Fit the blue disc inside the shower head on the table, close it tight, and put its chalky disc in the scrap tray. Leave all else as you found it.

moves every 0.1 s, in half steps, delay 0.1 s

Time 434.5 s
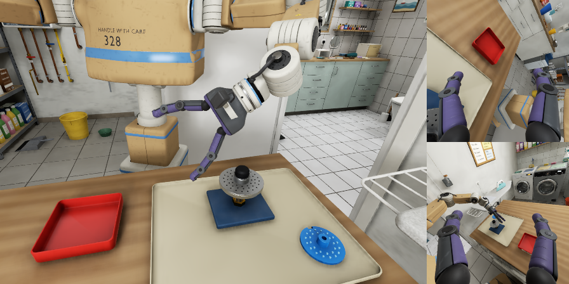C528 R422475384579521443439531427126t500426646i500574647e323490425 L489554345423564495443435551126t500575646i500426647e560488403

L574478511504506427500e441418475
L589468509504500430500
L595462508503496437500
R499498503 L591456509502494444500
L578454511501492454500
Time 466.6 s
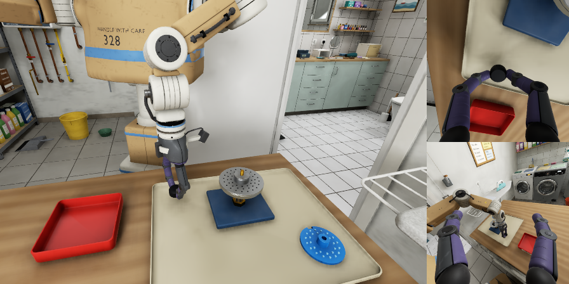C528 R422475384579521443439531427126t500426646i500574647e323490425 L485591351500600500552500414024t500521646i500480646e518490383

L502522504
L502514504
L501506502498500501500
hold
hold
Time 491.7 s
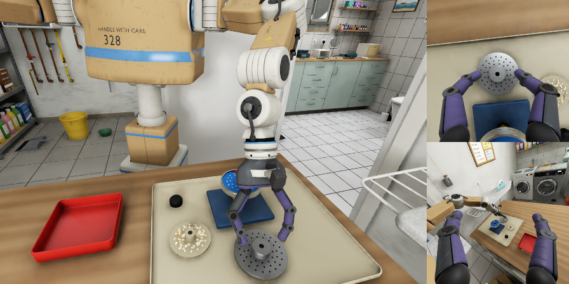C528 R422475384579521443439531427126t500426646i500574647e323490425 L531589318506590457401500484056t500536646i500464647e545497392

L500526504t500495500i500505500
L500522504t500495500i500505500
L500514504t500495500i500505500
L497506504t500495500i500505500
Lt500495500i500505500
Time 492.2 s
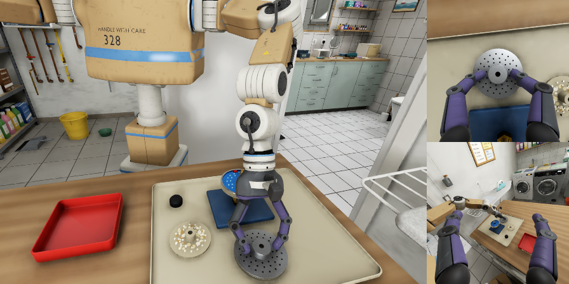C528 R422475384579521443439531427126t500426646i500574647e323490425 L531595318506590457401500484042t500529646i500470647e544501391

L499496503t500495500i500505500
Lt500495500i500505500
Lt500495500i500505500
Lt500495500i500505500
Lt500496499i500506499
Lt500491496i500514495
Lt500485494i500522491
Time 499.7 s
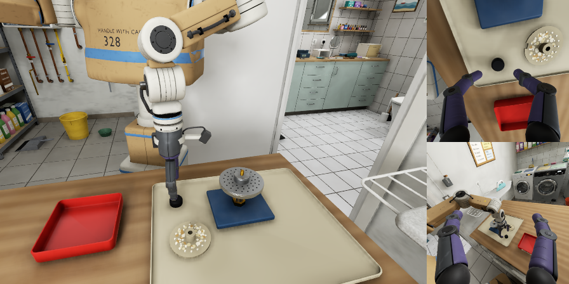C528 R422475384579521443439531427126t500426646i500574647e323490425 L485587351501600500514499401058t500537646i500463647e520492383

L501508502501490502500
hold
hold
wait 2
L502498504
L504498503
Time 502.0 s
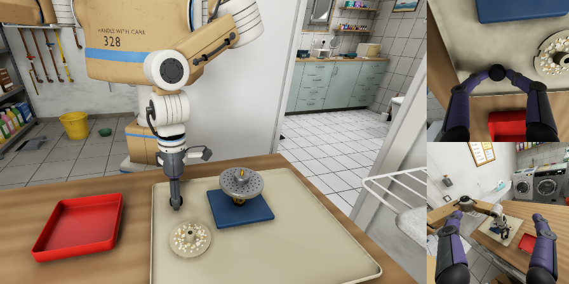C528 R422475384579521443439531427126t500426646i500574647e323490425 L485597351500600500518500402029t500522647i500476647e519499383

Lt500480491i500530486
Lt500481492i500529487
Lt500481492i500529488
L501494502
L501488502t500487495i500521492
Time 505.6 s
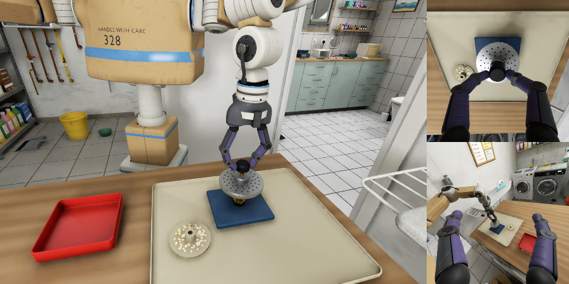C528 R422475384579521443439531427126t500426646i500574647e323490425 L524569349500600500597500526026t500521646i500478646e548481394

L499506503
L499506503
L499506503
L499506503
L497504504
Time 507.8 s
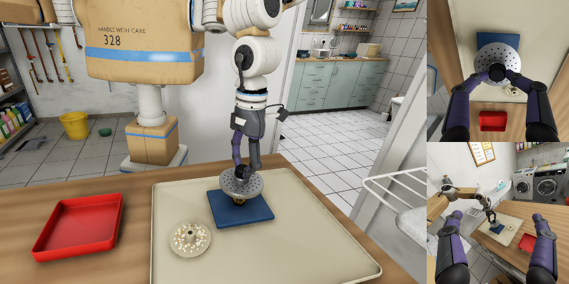C528 R422475384579521443439531427126t500426646i500574647e323490425 L524572349500600500512500401025t500520645i500478646e545480393

L499498503498606501500e499506498
L499498503498606501500
L497498504500606500500e496502497
L497498504499606498500
L499498503500606500500e496502497
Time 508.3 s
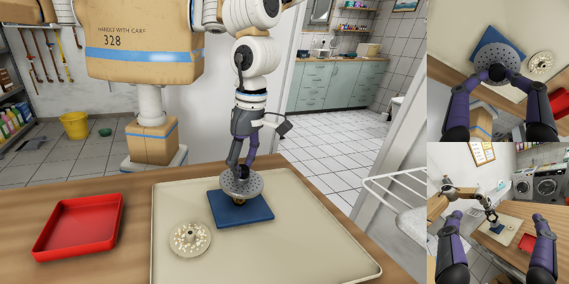C528 R422475384579521443439531427126t500426646i500574647e323490425 L524572349500600500431500427025t500520645i500478646e546480393

L499498503500606500500
L499498503498606501500e499504498
L497498504498606501500
L499498503500606500500
L499498503500582500500
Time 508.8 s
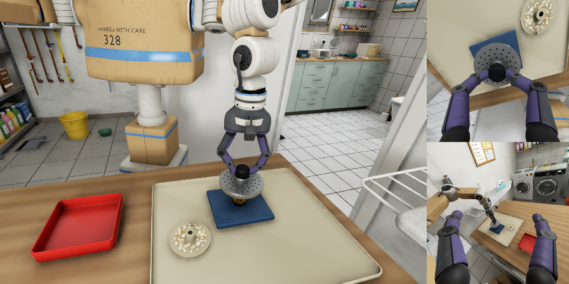C528 R422475384579521443439531427126t500426646i500574647e323490425 L524572349500600500401500516025t500520645i500478646e546479394

L498498501500542500500
hold
hold
L499496503500500500500
hold
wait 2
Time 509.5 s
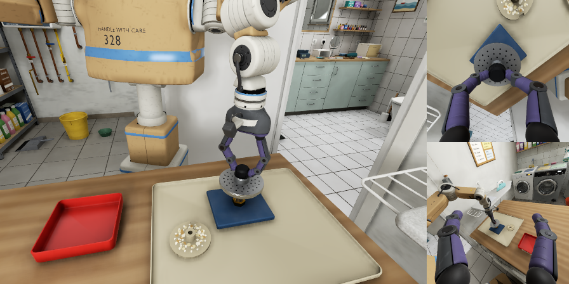C528 R422475384579521443439531427126t500426646i500574647e323490425 L524572350501600500414500551025t500520645i500478646e545478394

L498498501500496500500t500482493i500527489
L496498502498490501500t500492498i500512497
L496498502498472501500t500501500i500499500
L498498501501452502500t500503500i500498500
L498498501501424502500t500504500i500496500
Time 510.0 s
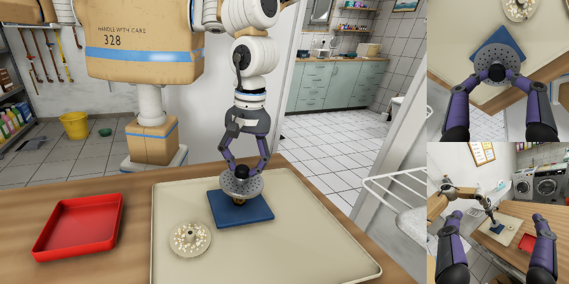C528 R422475384579521443439530427126t500426646i500574647e323490425 L523572349500600499408500539028t500521646i500476647e546478394

L498498501500402500500
L499498503500396500500t500502500
L500496504500394500500t500502500
L500496504500394500500t500502500
L501496502500394500500t500502500
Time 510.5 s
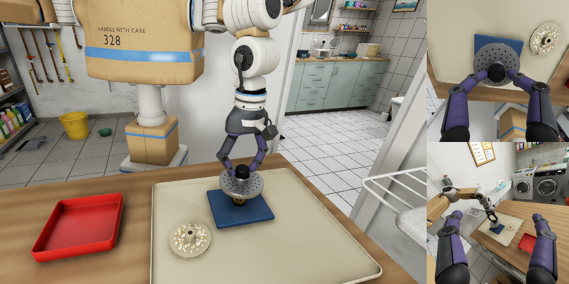C528 R422475384579521443439531427126t500426646i500574647e323490425 L523572349500600500412500452035t500525646i500473647e547482394

L501496502500392500500t500502500e493506495
L499498503500392500500e494498497
L499496503500392500500
L499496503500390500500e494498497
L499496503500394500500
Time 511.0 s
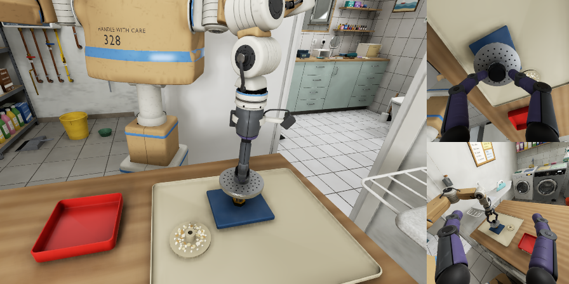C528 R422475384579521443439531427126t500426646i500574647e323490425 L524572349499600500492500400038t500527646i500473647e548484394

L497496504500392500500e490500494
L500498504500392500500
L499496503500390500500e496502497
L500498504500392500500e494498497
L497496504500390500500
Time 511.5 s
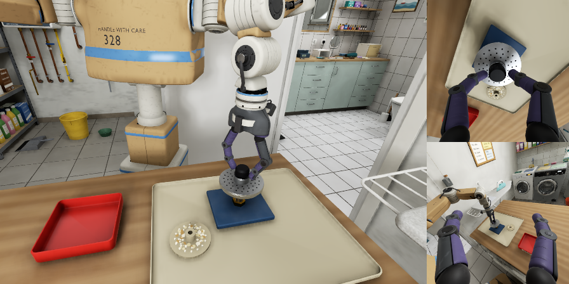C528 R422475384579521443439531427126t500426646i500574647e323490425 L524572349500600500584500446038t500527646i500473647e548484394

L497496504500392500500e494496497
L499496503500394500500
L499496503500394500500e490500494
L499498503500390500500
L499496503500394500500e493504495
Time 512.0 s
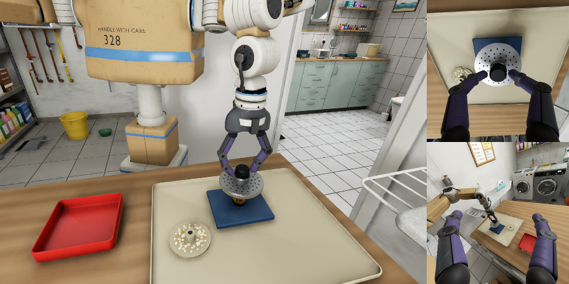C528 R422475384579521443439531427126t500426646i500574647e323490425 L524572349500600500595500532038t500527646i500473647e547483394

L499496503500392500500e494498497
L499496503500392500500
L499496503500392500500e496500497
L499496503500390500500
L499496503498392501500e496504497
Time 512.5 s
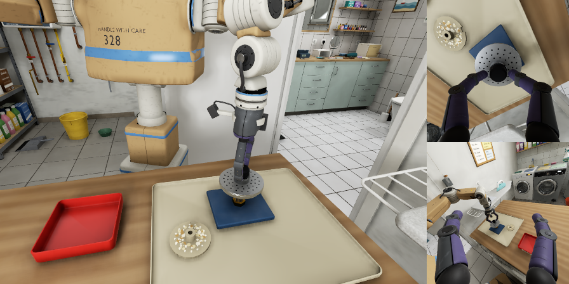C528 R422475384579521443439531427126t500426646i500574647e323490425 L524572349500600500515500599038t500527646i500473647e547484394

L500498504500394500500
L499496503500402500500e494498497
L499498503500436500500
hold
hold
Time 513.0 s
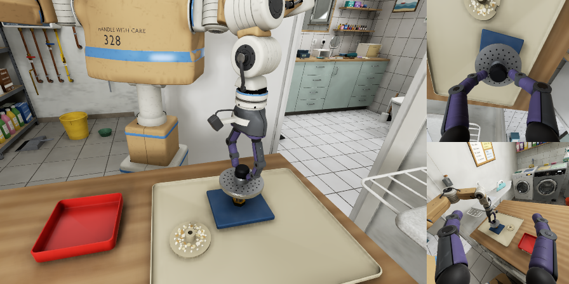C528 R422475384579521443439531427126t500426646i500574647e323490425 L524572349500600500451500587038t500527646i500473647e547484394

hold
L499496503499504498500t500496500i500505500
L499496503499506498500
L497496504500510500500t500496500i500505500
L497496504500518500500t500496500i500505500
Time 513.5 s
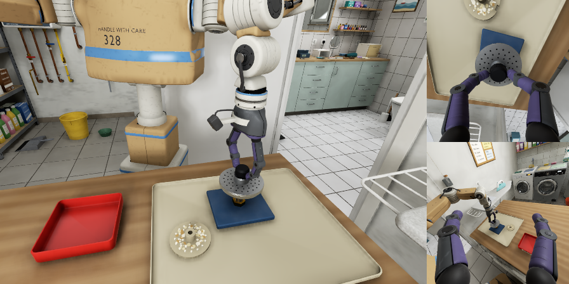C528 R422475384579521443439531427126t500426646i500574647e323490425 L524572349500600500453500588031t500524646i500477647e547484394

L499496503500538500500t500501500i500505500
L499498503500562500500t500497499i500505498
L499498503500584500500t500489496i500517493
L497496504500598500500t500480493i500527488e489482497
L497496504500604500500t500478491i500530486
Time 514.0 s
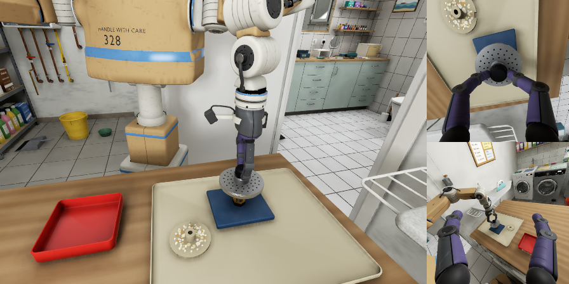C528 R422475384579521443439531427126t500426646i500574647e323490425 L524572349500600500504500600026t500523645i500480646e547483394

L497496504500604500500
L497496504500606500500
L499496503500608500500t500479492
L499496503500606500500e494498497
L499496503500606500500e495506496
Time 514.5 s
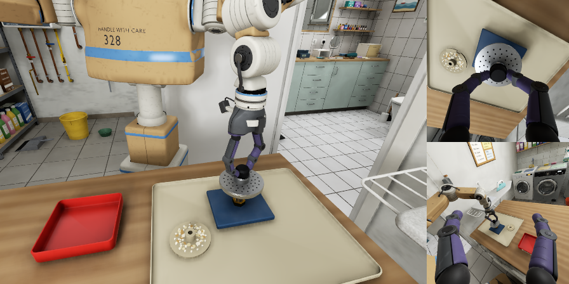C528 R422475384579521443439531427126t500426646i500574647e323490425 L524572349500600500584500554025t500522645i500480646e546479394

L499496503500606500500
L499496503500606500500e496502497
L499496503500606500500
L499496503500608500500e496502497
L499496503499606498500
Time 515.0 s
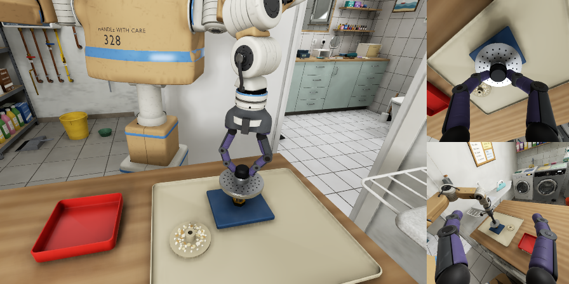C528 R422475384579521443439531427126t500426646i500574647e323490425 L524572349500600500592500461025t500521645i500480646e546479394

L499496503499608498500e499506498
L499496503500606500500
L499496503500606500500
L499496503500608500500e496500497
L499496503500606500500
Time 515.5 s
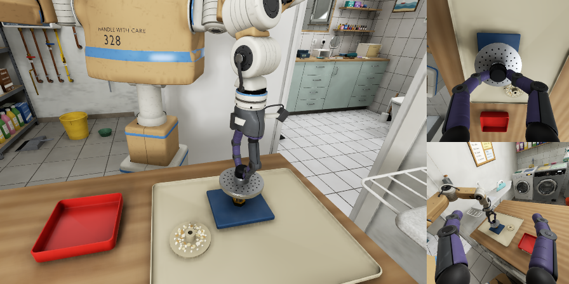C528 R422475384579521443439531427126t500426646i500574647e323490425 L524572349500600500519500402025t500521645i500480646e546479394

L499496503500606500500e496502497
L499496503500608500500
L499496503500606500500e499506498
L499496503498606501500
L499496503498606501500e496502497
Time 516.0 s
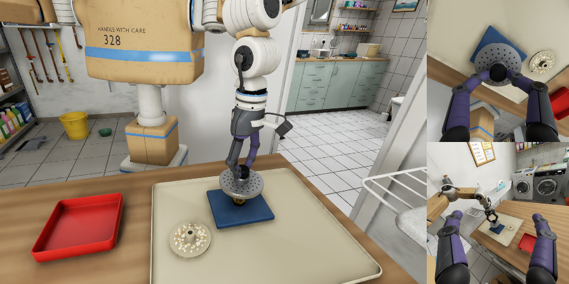C528 R422475384579521443439531427126t500426646i500574647e323490425 L524572349500600500431500428025t500521645i500480646e546480394

L499496503499606498500
L498496501499606498500e493504495
L498496501500606500500
L499496503500606500500
L499496503500600500500
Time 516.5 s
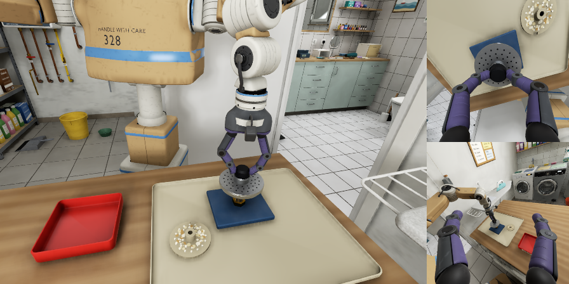C528 R422475384579521443439531427126t500426646i500574647e323490425 L524572349500600500402500517025t500521645i500480646e546480394

L499496503500562500500
L499496503500524500500
hold
hold
L499496503500496500500t500489496i500516494
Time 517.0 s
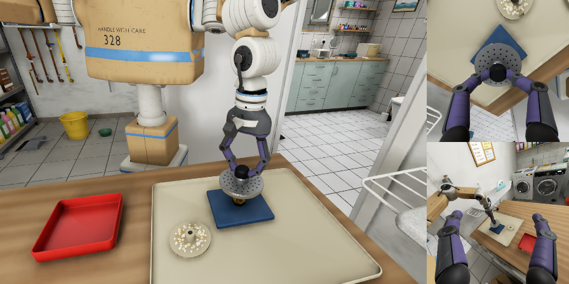C528 R422475384579521443439531427126t500426646i500574647e323490425 L524572349500600500415500552025t500521645i500480646e545478394

L499496503500490500500t500499500i500501500
L499496503500474500500t500502500i500498500
L499496503500452500500t500504500i500496500
L499496503500424500500t500504500
L499498503500402500500
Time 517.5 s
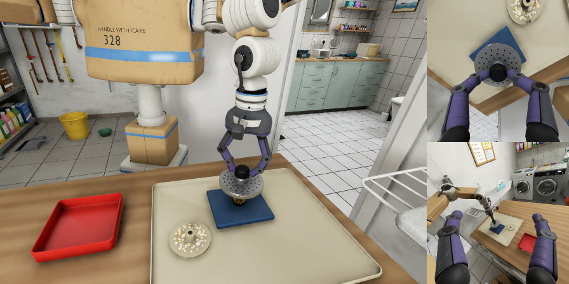C528 R422475384579521443439531427126t500426646i500574647e323490425 L524572349500600500402500520032t500525646i500476646e546479394

L498498505500394500500t500501500i500497500
L497496504500392500500t500501500
L499496503500392500500
L499498503499394498500
L500498504499394498500e499506498
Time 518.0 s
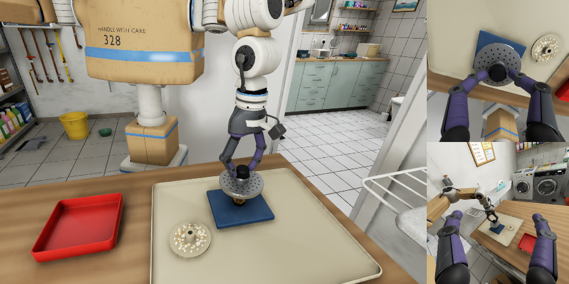C528 R422475384579521443439531427126t500426646i500574647e323490425 L524572349500600500423500437037t500527646i500474646e547483394

L497496504500392500500e496498497
L497496504500390500500
L497496504500390500500e496500497
L499498503500392500500
L498496501500392500500e494496497
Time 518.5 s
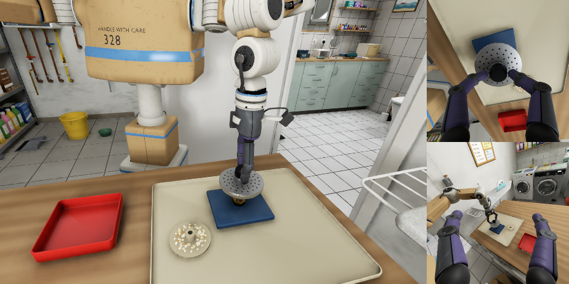C528 R422475384579521443439531427126t500426646i500574647e323490425 L524572349500600500520500402037t500527646i500474646e548484394

L499498503500392500500
L497496504500390500500e494498497
L499498503500390500500
L499496503500394500500e496502497
L499496503500390500500e494496497
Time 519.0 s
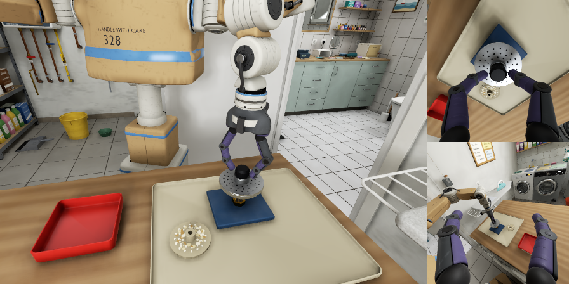C528 R422475384579521443439531427126t500426646i500574647e323490425 L524572349500600500593500463037t500527646i500474646e548484394

L499496503500392500500
L499496503500392500500e490500494
L499498503500392500500
L498496501500394500500e496500497
L499498503500390500500e494498497
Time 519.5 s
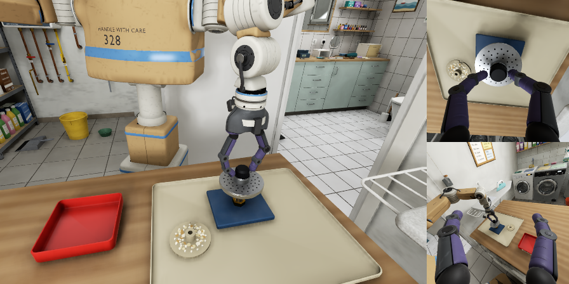C528 R422475384579521443439531427126t500426646i500574647e323490425 L524572349500600500587500549037t500527646i500474646e547484394

L499496503500390500500
L497496504500392500500e496500497
L499496503500394500500
L499496503499390498500e499504498
L500498504500390500500
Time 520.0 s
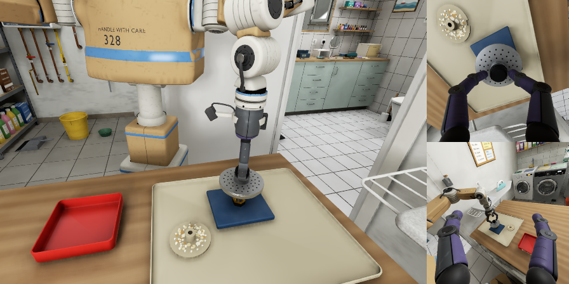C528 R422475384579521443439531427126t500426646i500574647e323490425 L524572349500600500497500600037t500527646i500474646e547484394

L499496503500398500500e496498497
L499498503500436500500
hold
hold
hold
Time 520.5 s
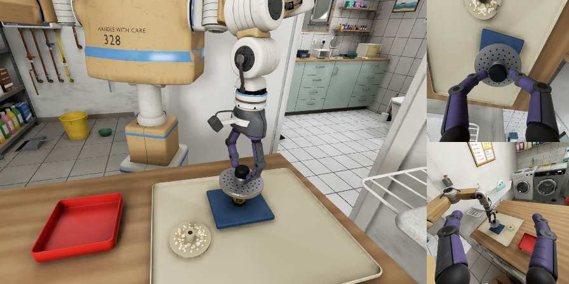C528 R422475384579521443439531427126t500426646i500574647e323490425 L524572349500600500450500587037t500527646i500474646e547484394

L499496503500504500500t500496500i500504500
L499496503500506500500
L499496503500510500500t500496500i500504500
L499496503500516500500t500496500i500504500
L499496503500538500500t500501500i500504500
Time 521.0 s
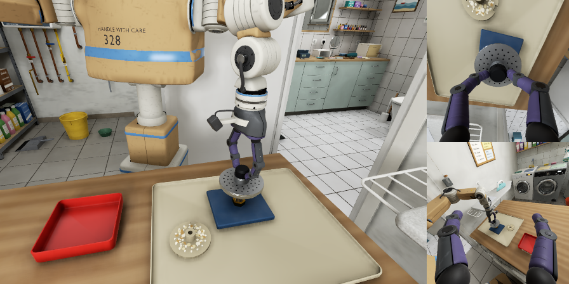C528 R422475384579521443439531427126t500426646i500574647e323490425 L524572349500600500457500590030t500524646i500477646e547484394

L499496503497562499500t500499500i500501500
L499498503497584499500t500491497i500511496e492486498
L499498503500600500500t500482494i500522491
L499496503502606499500t500478491i500530486
L499496503500606500500
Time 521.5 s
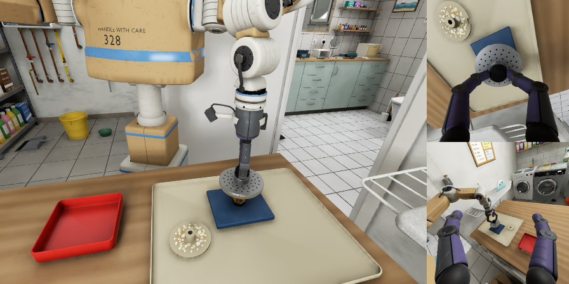C528 R422475384579521443439531427126t500426646i500574647e323490425 L524572349500600500532500595025t500522646i500480646e546481394

L499496503500606500500t500478491
L499496503500608500500t500480493i500526489
L499494503500604500500t500479491i500529487
L499494503500606500500e496502497
L499496503500608500500
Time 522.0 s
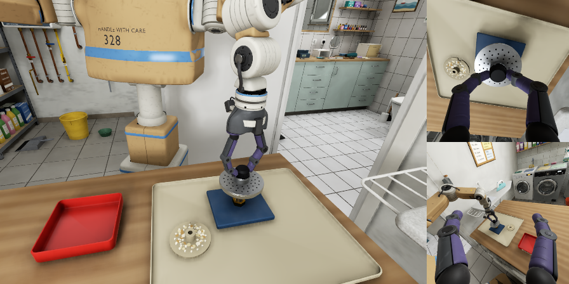C528 R422475384579521443439531427126t500426646i500574647e323490425 L524572349500600500596500527025t500521645i500480646e546479394

L499496503500606500500e499506498
L499494503499606498500
L499494503499604498500e496502497
L499494503500608500500
L499494503500606500500e495506496
